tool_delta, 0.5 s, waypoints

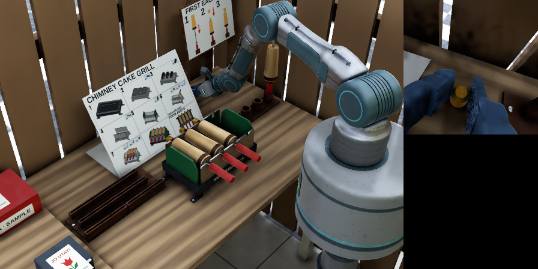R -34 1276 1773, -62 58 53, 65 1 76, 21. Base. Camera 1325, 0 65 76, 100 0 0

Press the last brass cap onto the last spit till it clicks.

R549548388470462548480 B500500500
